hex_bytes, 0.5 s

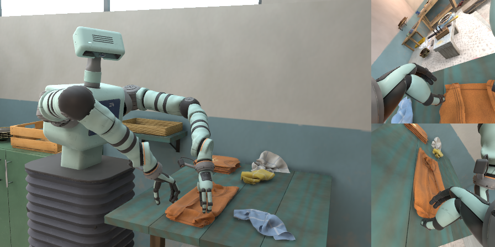R -58 456 1129, 0 100 0, 86 0 51, 38, tips 13 14 104, 18 64 105, 3 64 105. L 73 457 1086, 0 100 0, -19 0 98, 37, tips 12 -15 105, 18 -64 106, 4 -64 106. Base. Camera 1324, 0 16 99, 100 -3 0

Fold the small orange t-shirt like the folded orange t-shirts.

7C48388A57FE808729A2A7FF8238008057CC7FF8007E680185B7C98A37F780292CAA68007CC7FD7FF8267FB8098237FE800800800
